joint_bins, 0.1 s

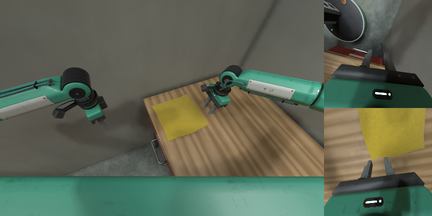R joints 73 51 -92 102 -94 71 -60, 546 -236 917, -7 18 -98, 94 35 0, 36. L joints 63 59 -72 131 76 -94 10, 422 245 1009, 0 0 -100, 86 51 0, 36. Torso joints 730. Base. Head 0 54. Camera 128 0 1510, 58 0 -82, 0 -100 0

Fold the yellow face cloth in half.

136 125 120 126 128 128 130 82 128 128 128 128 128 128 128 83 127 128 128 128 128 128
